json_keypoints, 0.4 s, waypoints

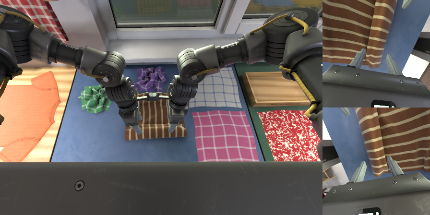R 374 -39 849, -21 17 -96, 98 5 -20, 60. L 367 93 849, -19 -19 -96, -98 -6 21, 60. Base. Head 0 62. Camera 115 0 1475, 47 0 -88, 0 -100 0
{"right": {"points": [399.3, -59.1, 964.2, 335.2, -41.0, 856.7, 413.4, -36.8, 840.5]}, "left": {"points": [390.0, 115.3, 964.9, 327.8, 90.6, 857.6, 405.7, 95.1, 841.1]}, "base": [0.0, 0.0, 0.000], "head": [-0.001, 1.081]}

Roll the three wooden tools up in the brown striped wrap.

{"right": {"points": [371.1, -58.8, 960.9, 319.4, -40.8, 846.4, 402.0, -36.4, 839.8]}, "left": {"points": [361.3, 112.2, 961.7, 312.3, 88.6, 847.2, 393.7, 93.1, 840.6]}, "head": [-0.004, 1.082]}
